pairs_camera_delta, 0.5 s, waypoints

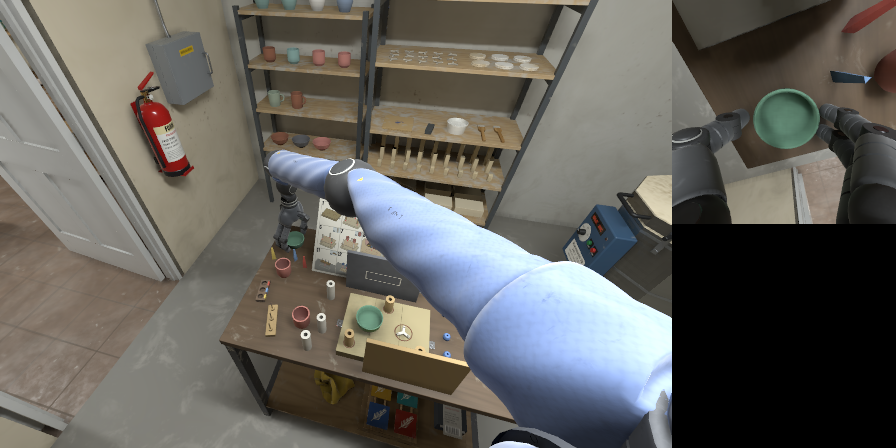R -170 58 1214, 0 74 67, -58 55 -60, 91, tips 0 -58 177, 15 56 178, -15 56 178. Base. Camera 906, 0 -73 -69

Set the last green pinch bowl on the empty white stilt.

position x=+2 y=+2 z=-2 rotation rx=+0.1 ry=+0.0 rz=+0.0 thumb thumb_x=+0 thumb_y=+0 thumb_z=+0 index index_x=+0 index_y=+0 index_z=+0 middle middle_x=+0 middle_y=+0 middle_z=+0 | base forward=+0 left=+0 turn_left=+0.0
